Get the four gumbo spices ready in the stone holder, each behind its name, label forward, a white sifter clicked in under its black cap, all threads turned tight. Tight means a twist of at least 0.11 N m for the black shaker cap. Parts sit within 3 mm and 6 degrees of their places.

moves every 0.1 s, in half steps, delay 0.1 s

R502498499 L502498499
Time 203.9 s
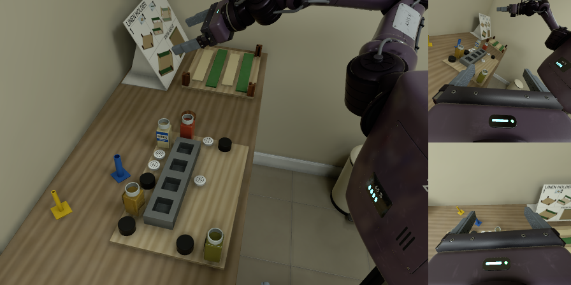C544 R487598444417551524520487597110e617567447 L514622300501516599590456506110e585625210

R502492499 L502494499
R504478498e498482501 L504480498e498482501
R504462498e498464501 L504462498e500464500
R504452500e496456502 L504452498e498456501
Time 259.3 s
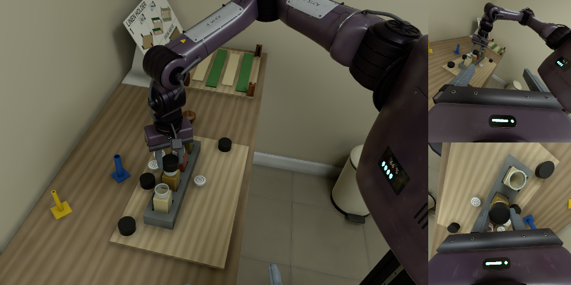C544 R483667401501600500408501460043e536568442 L514608300501516599590456506110e586610210

R502516499501506502500
R502510499500548500500
R503504501500590500500
R503504501500610500500e497506499
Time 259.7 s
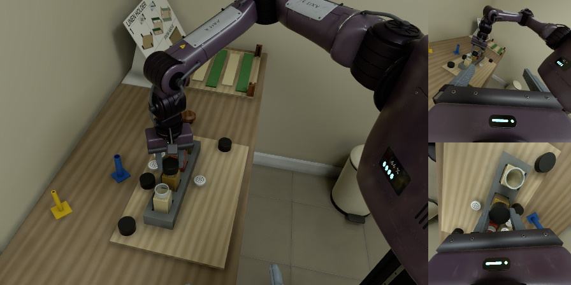C544 R483670401500600500402500482043e536570442 L514608300501516599590456506110e586610210

R503504501500614500500
R502504499500614500500
R504504498501614502500
R504504498501616502500
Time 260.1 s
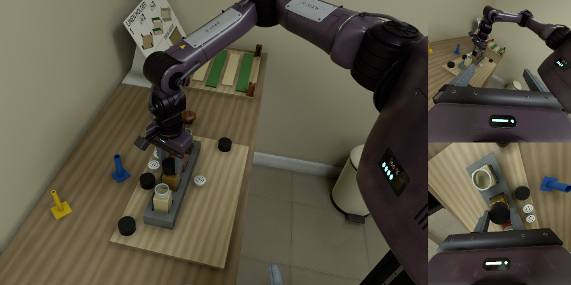C544 R483670401500600500421500562043e536571442 L514608300501516599590456506110e585611210

R502504499498616501500e500506500
R502504499498614501500
R502504499500614500500
R502504499500616500500
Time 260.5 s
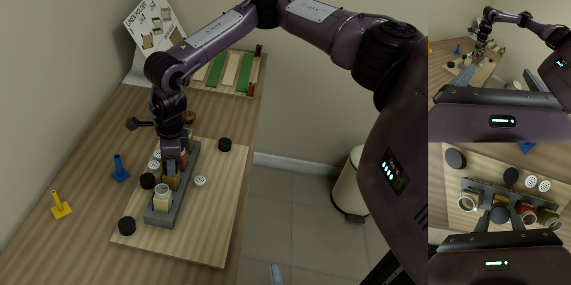C544 R483670401500600500496500600043e537573442 L514608300501516599590456506110e585611210

R502504499500616500500
R502504499500614500500e497504497
R502504499500614500500
R502504499500614500500
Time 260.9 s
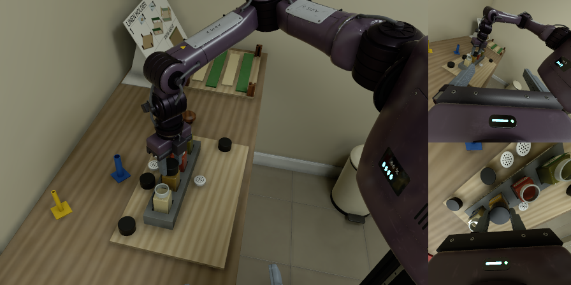C544 R483670400500600500573500568043e537574443 L514608300501516599590456506110e585611210

R502504499500614500500
R502504499500616500500
R502504499500616500500
R502504499500614500500e497504497
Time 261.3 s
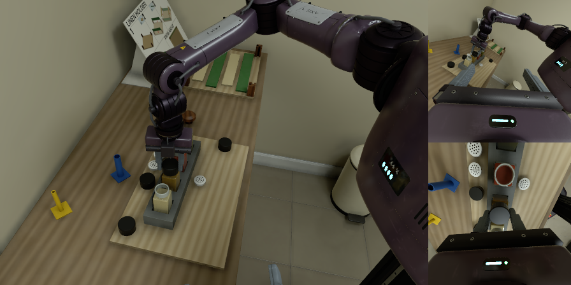C544 R483670400500600500599500489043e538576443 L514608300501516599590456506110e586611210

R503504501500614500500
R503504501500616500500
R503504501500614500500
R503504501500614500500
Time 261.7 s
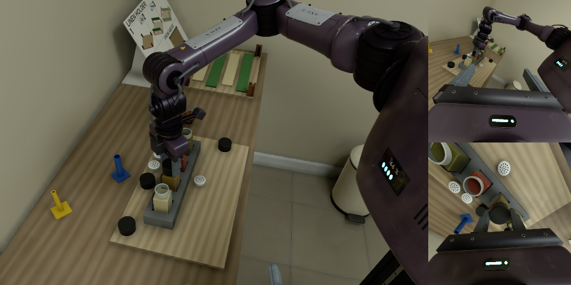C544 R483670400500600500556500417043e538578443 L514608300501516599590456506110e585611210

R503504501500614500500e493506494
R503504501500616500500
R503504501500608500500
R503504501500568500500
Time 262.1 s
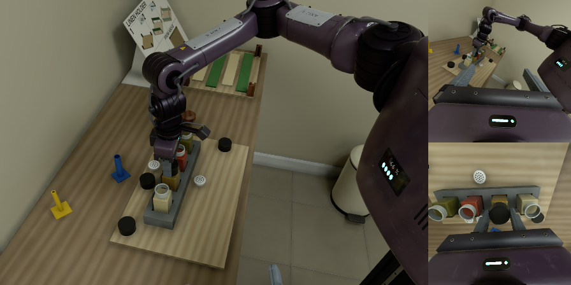C544 R483671401500600500474500403043e538579443 L514608300501516599590456506110e585611210

hold
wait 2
R502504499500500500510
hold
hold
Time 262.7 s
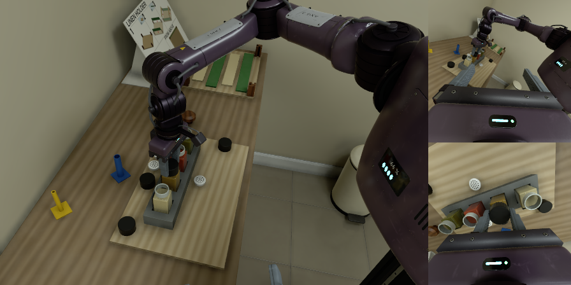C544 R483671401500600500456500410043e538580443 L514608300501516599590456506110e585611210

hold
hold
R504498500
R504496500500476500500
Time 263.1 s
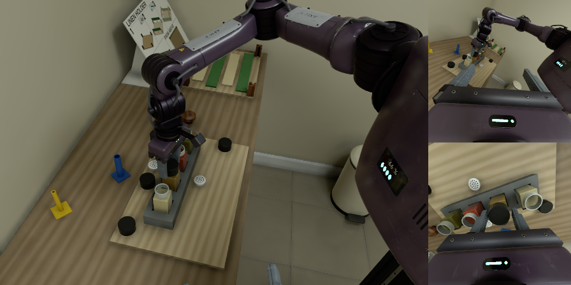C544 R482671401500600500456500410053e538580443 L513608300501516599590456506110e585611210

R504494498500430500500
R504494498500398500500
R504498498500390500500e495488498
R502498499500390500500
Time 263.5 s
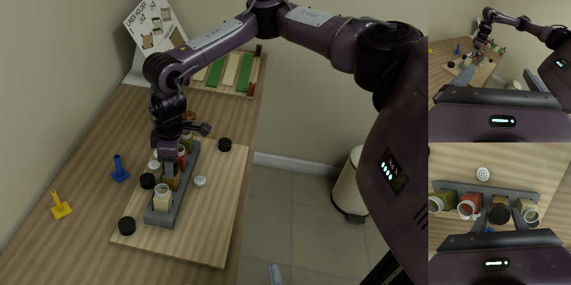C544 R483671401500600500511500401053e538579443 L514608300501516599590456506110e586611210

R502498499500388500500
R502498499500388500500
R502498499500390500500
R503498501500390500500
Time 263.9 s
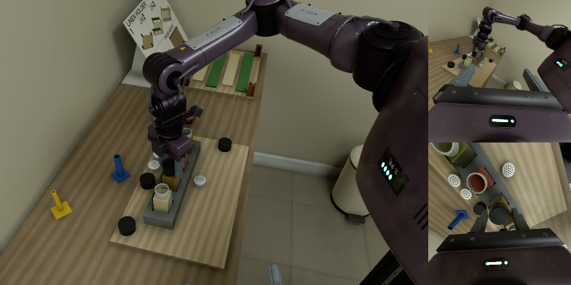C544 R483671400500600500582500442053e538578443 L514608300501516599590456506110e586611210

R503498501500388500500e491490495
R502498499500388500500
R501498497500390500500
R502500499500390500500
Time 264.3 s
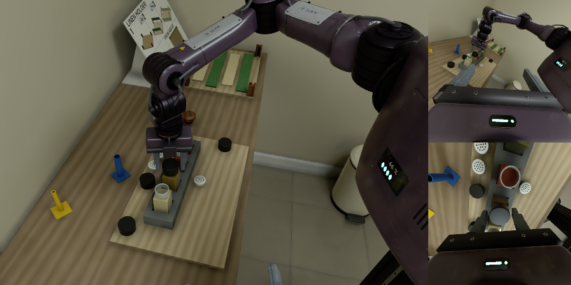C544 R483671401500600500597499523053e537576443 L514608300501516599590456506110e586611210

R503500501498388501500
R503498501498388501500e494492496
R502498499501388502500
R502498499501390502500
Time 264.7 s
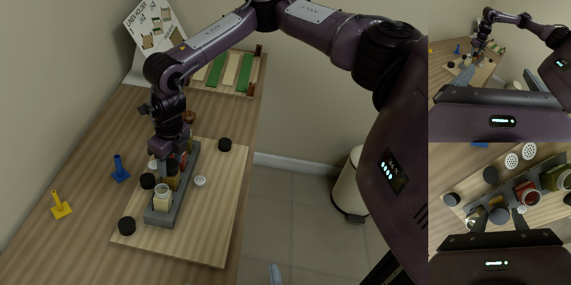C544 R483671401500600500547500588053e537575443 L514608300501516599590456506110e586611210

R504498498500388500500
R502498499500388500500e491486495
R502498499500390500500
R502498499500414500500
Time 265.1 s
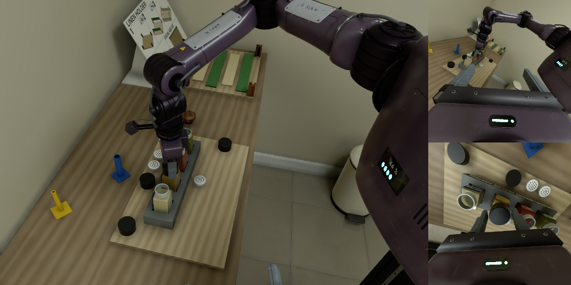C544 R483671401500600500465500594053e537573442 L514608300501516599590456506110e586611210

R504498500500460500500
R503498501500490500500
hold
hold
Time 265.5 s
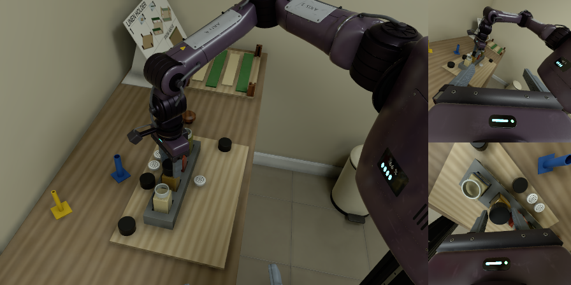C544 R483671401500600500440500580053e536572442 L514608300501516599590456506110e586611210

R502498499500500500496
hold
R502498499500500500496
hold
R502498499500500500496
hold
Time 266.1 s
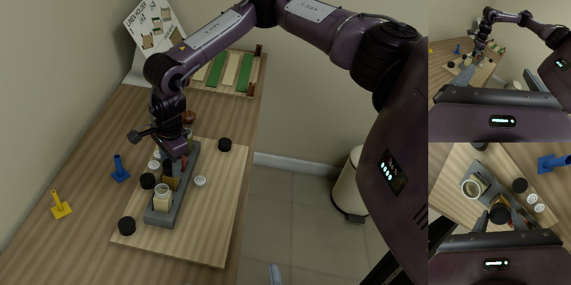C544 R483671401500600500440500580049e536572442 L514608300501516599590456506110e586611210

R502500499500500500496
R504500498500502500496
hold
R503498501501500502496
